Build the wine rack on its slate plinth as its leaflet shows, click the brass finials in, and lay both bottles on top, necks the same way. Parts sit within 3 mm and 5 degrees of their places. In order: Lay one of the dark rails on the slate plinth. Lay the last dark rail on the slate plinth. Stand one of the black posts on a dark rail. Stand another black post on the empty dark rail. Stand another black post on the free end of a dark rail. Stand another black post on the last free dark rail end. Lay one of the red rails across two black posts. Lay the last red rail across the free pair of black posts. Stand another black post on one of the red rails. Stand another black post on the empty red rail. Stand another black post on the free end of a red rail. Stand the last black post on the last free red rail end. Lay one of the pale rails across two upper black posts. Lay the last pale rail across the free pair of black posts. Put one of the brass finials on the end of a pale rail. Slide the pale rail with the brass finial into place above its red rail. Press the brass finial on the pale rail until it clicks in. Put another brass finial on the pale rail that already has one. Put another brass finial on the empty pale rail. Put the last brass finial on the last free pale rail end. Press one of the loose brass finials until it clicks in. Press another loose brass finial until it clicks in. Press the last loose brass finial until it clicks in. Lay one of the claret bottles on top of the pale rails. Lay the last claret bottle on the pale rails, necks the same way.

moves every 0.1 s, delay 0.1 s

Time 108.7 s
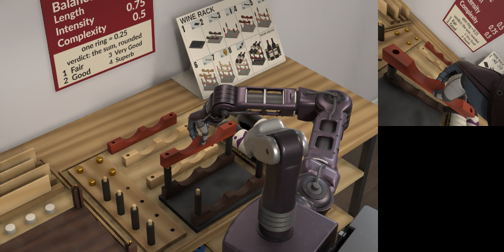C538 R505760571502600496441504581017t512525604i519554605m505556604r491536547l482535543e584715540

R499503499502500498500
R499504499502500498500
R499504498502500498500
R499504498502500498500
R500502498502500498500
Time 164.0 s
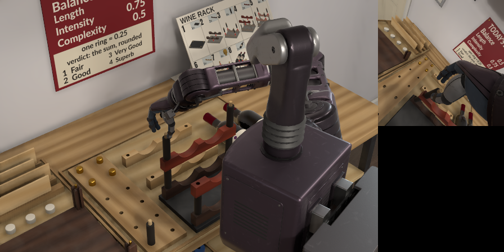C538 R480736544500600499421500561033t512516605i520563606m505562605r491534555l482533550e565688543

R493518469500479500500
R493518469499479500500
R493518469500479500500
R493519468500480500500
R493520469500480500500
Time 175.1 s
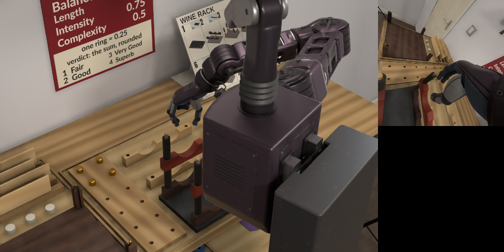C538 R495733556501600498400501508033t513516604i520562605m505563605r492534556l482533550e584678565

hold
hold
hold
hold
hold
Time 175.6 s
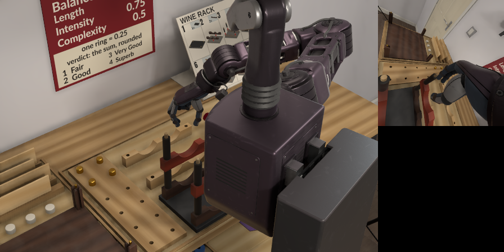C538 R496733554500600498400501508033t513516604i520562605m505563605r492534556l482533550e584678564

hold
hold
hold
hold
R497506506500503500500
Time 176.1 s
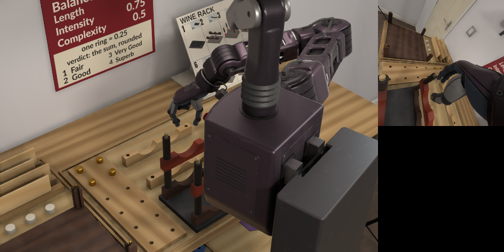C538 R496732554500600498400501508033t513516604i520562605m505563605r492534556l482533550e584679564

R493512513500506500500
R489521524500510500500
R485528533501514500500
R483534539501517500500
R481536541501518500500
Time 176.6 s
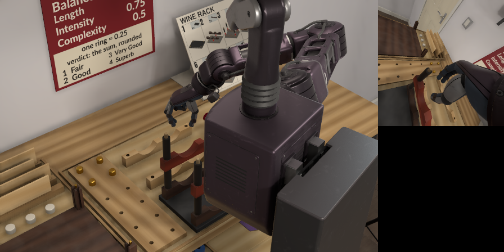C538 R492741565500600498403501523033t513516604i520562605m505563605r492534556l482533550e578683567

R482536542501518500500
R482535542501518500500
R482536542501519500500
R482535541501518500500
R481536542501518500500
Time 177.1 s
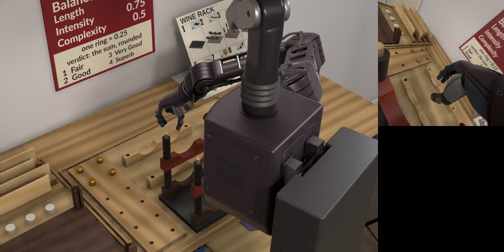C538 R483759585500600498414501551033t513516604i520562605m505563605r492534556l482533550e565693568

R481536542502518500500
R482536541502518500500
R483536538501517500500
R487535530501514500500
R491532519501509501500
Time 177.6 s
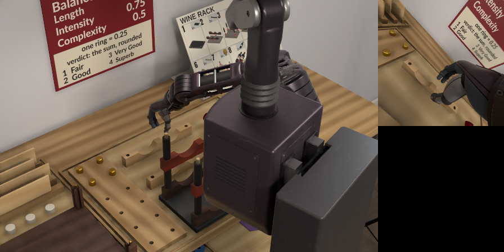C538 R475777605501600499432501573033t513516604i520562605m505563605r492534556l482533550e546705566

R496525509
R499518503501502500500
R500508500
hold
hold
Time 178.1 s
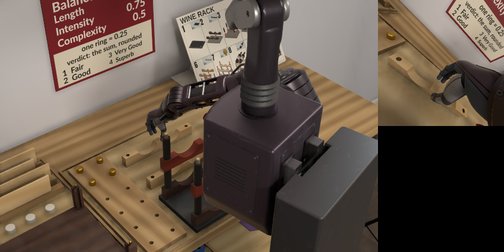C538 R473786609500600499436501577033t513516604i520562605m505563605r492534556l482533550e540709563

R500499499
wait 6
R501499498
hold
hold
hold
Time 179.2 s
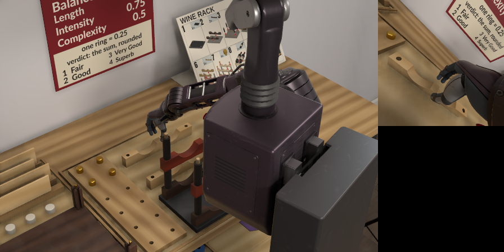C538 R473786609500600500436501577033t513516604i520562605m505563605r492534556l482533550e540709563

R500506501
R499512503501500501500
R499515503
R500513501t500505500i500495500m500495500
R500511499
R500508499i500495500m500495500
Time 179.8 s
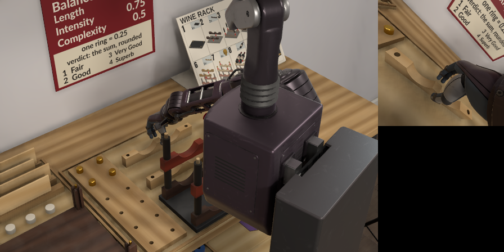C538 R473792610499600500436500577029t513518604i520560605m505560606r492534556l482533550e535713560

R500504499t500504500i500495500m500494500
Rt500504500i500495500m500495500
Ri500495500m500494500
Rt500501500i500499500m500499499
Rt501508498i499496499m500496498r500500499l500500499
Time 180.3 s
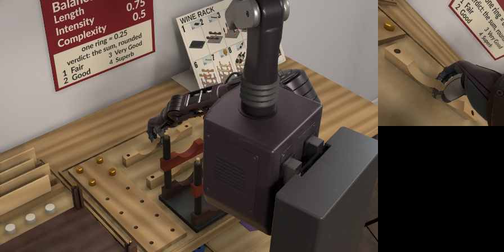C538 R473794610499600500436499577019t513522605i520554606m505554606r492534556l482533550e534713560

Rt501515495i499493497m500493496r500500497l500500498
Rt502519493i498491497m500491496
Rl501500498
R500499498t502518494i498490497m499490496r500500498l501500498
R500495498r500500498
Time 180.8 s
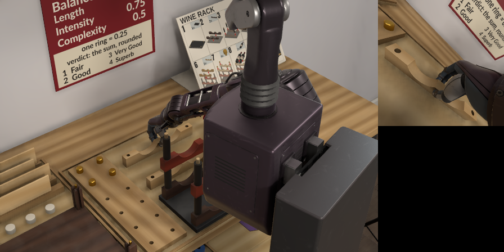C538 R473794610500600500436499577017t513525604i520554605m506554605r492534553l483533548e534714559

R500487498r500500498l500500498
R501475498
R502463496t501518494i499490497m500491497r500500498l500500498
R505452492
R510445486
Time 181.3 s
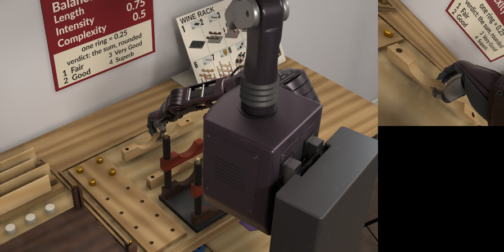C538 R474784610500600501436499577017t513524604i519554605m505554605r492534550l482533545e543707565

R515443479r500501498l500501499
R520444473
R523449469
R525451466499500499500
R526454464m500490496r499501499l500501499
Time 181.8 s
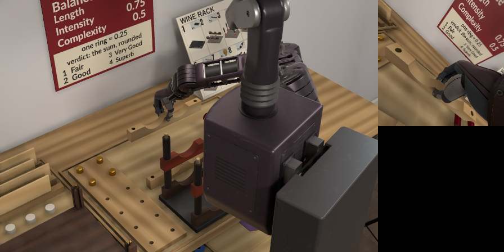C538 R482758599499600501436499577017t513524604i520554605m505554605r492535548l482534544e563694569

R528455462
R528456462
R528456462
R526459464
R523464468
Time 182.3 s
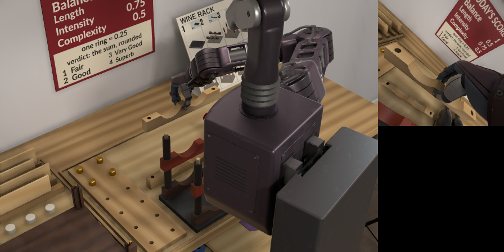C538 R495737582500600501437499577017t513524604i520554605m506554605r491535547l482535543e579682566

R517472475
R512480483
R506489490
hold
hold
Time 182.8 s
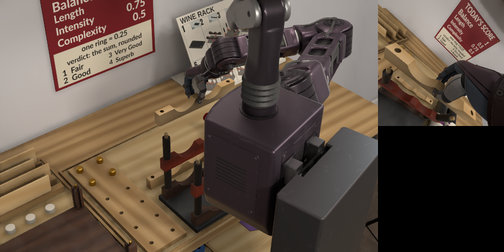C538 R503726573500600500436500577017t513524604i520554605m506554605r491535547l482535543e585678564

hold
hold
R499499498
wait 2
R499500499
hold
R499500499
hold
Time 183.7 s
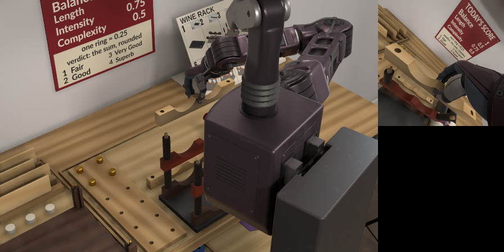C538 R502727573500600500436500577017t513524604i520554605m506554605r491535547l482535543e585678564

B496501500
B485503500
B470507499
B456510499
B447512498
B443512498
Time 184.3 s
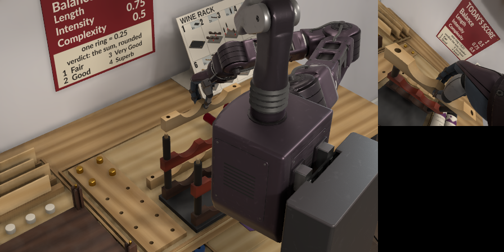C538 R510727563500600500436500577017t513524604i520554605m506554605r491535547l482535543e596678551

B447511498
B457509499
B471507500
B487503500
hold
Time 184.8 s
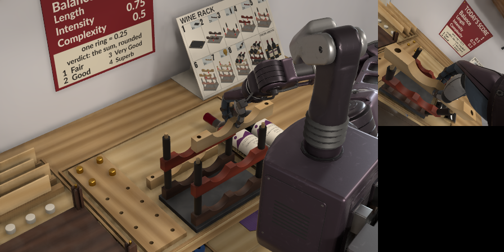C538 R527726545500600500437499578017t513524604i520554605m506554605r491535547l482535543e608679536

hold
hold
hold
hold
hold
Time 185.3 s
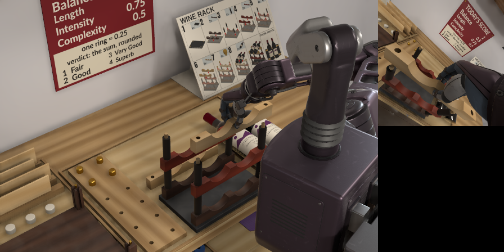C538 R526727546500600500437500578017t513524604i520554605m506554605r491535547l482535543e608678536

hold
hold
R498506500
R498511499500499499500
R498513499
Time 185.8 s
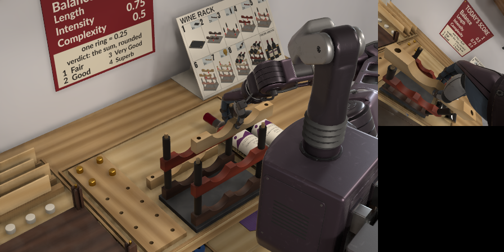C538 R525728546500600500437500577017t513524604i520554605m506554605r491535547l482535543e607679536

R499511500501499499500
R499506500
hold
hold
hold
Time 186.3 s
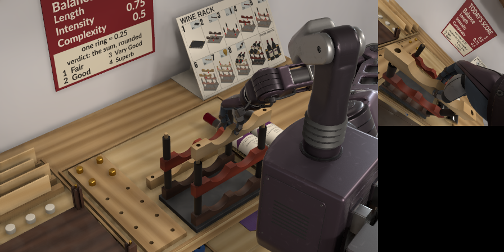C538 R525732546501600501436500577017t513524604i520554605m506554605r491535547l482535543e607680537

hold
hold
R499501499
R499503499
R499505499
R499505499
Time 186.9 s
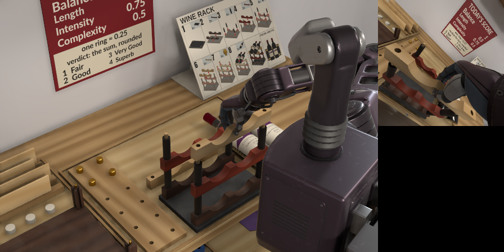C538 R525732546501600501436500577017t513524604i520554605m506554605r491535547l482535543e607680537

R500505499
R500504499
R500504499
R499505499
R499505499
